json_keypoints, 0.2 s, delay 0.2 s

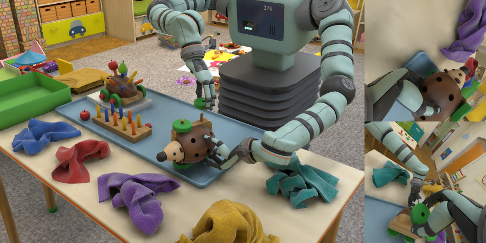R 580 116 193, 0 -2 -100, 48 88 -2, 46, tips 13 10 104, 20 69 106, 5 69 105. L 626 156 87, 10 -98 19, -2 19 98, 34, tips 14 -7 104, 14 -69 105, 6 -38 53. Base. Camera 1278 658 609, -66 -58 -47, -66 75 -1
{"right": {"points": [579.2, 118.8, 313.0, 563.7, 87.2, 193.6, 595.5, 145.6, 192.5], "thumb": [13.0, 10.2, 104.5], "index": [20.2, 69.3, 105.5], "middle": [5.2, 69.3, 105.3]}, "left": {"points": [613.5, 273.1, 63.7, 625.6, 161.3, 113.4, 626.5, 150.8, 60.7], "thumb": [13.8, -7.1, 104.5], "index": [13.8, -69.4, 104.8], "middle": [5.6, -37.6, 53.0]}, "base": [0.0, 0.0, 0.000]}

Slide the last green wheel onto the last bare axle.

{"right": {"points": [581.7, 119.1, 302.9, 570.5, 94.1, 183.3, 595.2, 139.3, 182.6], "thumb": [13.7, 21.5, 103.4], "index": [19.5, 64.9, 105.4], "middle": [5.2, 62.2, 104.3]}, "left": {"points": [613.7, 272.9, 64.1, 625.6, 159.7, 106.5, 626.6, 152.2, 68.7], "thumb": [13.7, -36.0, 98.4], "index": [15.7, -44.9, 101.5], "middle": [5.6, -37.7, 52.9]}, "base": [0.0, 0.1, 0.000]}
